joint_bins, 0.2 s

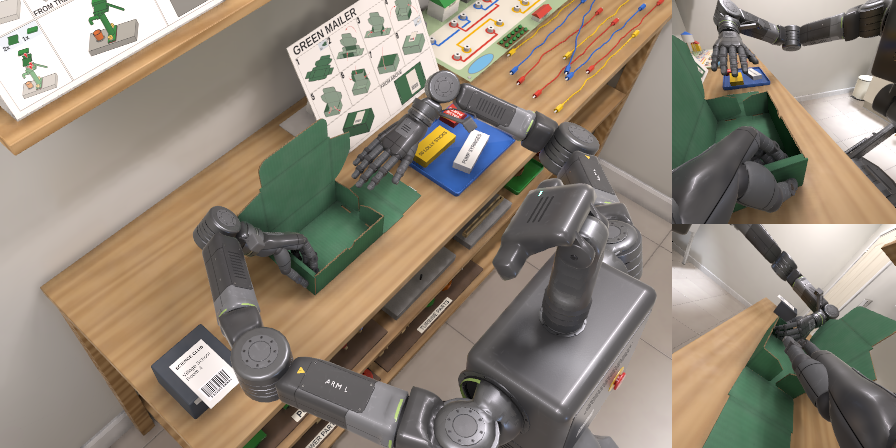R joints 75 51 -53 83 119 -79 -62, 528 -210 896, 3 28 -96, 3 96 28, 30, tips 56 104 74, 27 143 97, 4 154 102, -17 145 97, -40 121 88. L joints 93 22 -88 52 137 -96 -50, 500 89 857, -60 0 -80, 5 100 -4, 5, tips 18 -36 124, 21 -57 124, 4 -57 125, -12 -59 121, -28 -60 109. Torso joints 185. Base. Camera -11 593 2018, 39 -45 -81, -74 -67 2

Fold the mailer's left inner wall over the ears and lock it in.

134 134 127 132 122 122 137 78 128 128 128 128 128 128 128 128 128 128 128 128 128 128 127 128 128 128 128 128 128 128 0 128 128 128 128 128 128 128 128 128 128 128 128 128 128 128 128 128 128 128
